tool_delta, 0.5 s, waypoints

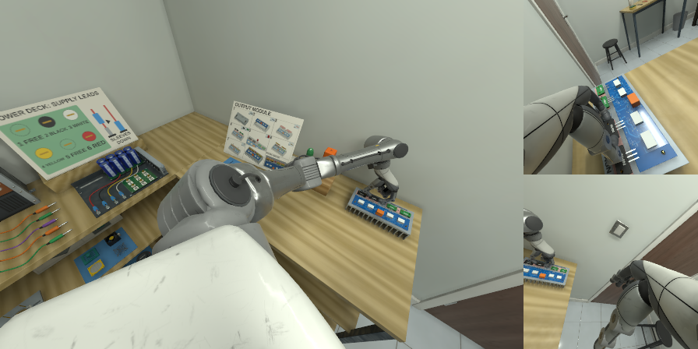R 470 255 105, 0 100 0, 89 0 46, 104, tips 9 -10 133, 25 112 135, 7 113 135, -11 113 131. L 481 604 460, -20 98 -7, -82 -13 56, 18, tips 16 -27 122, 18 -73 123, 7 -49 68, -11 -47 60. Base. Head 63 45. Camera 661, 0 70 71, 100 0 0

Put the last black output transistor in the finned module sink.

R500500500 L500500500500500500503t500502500i500499500m500500500r500500500 B500500500
